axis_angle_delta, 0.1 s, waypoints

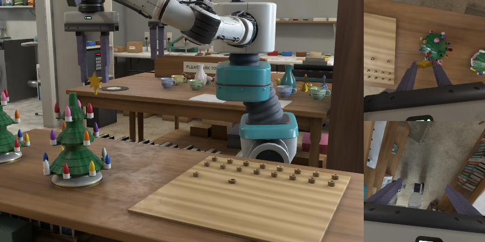R 403 -176 1032, 0 0 -100, 0 -100 0, 128. L 399 589 1040, 0 -1 -100, 100 1 0, 44. Base. Camera -23 1732 1203, 16 -96 -23, -99 -17 0

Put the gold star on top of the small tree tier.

right position: 0.0 0.0 0.0; rotation: 0.53 0.84 0.10 0.1
left position: 5.7 1.1 2.4; rotation: 0.15 -0.08 0.98 4.4; gripper: 3.8
base: 0.0 0.0 0.0
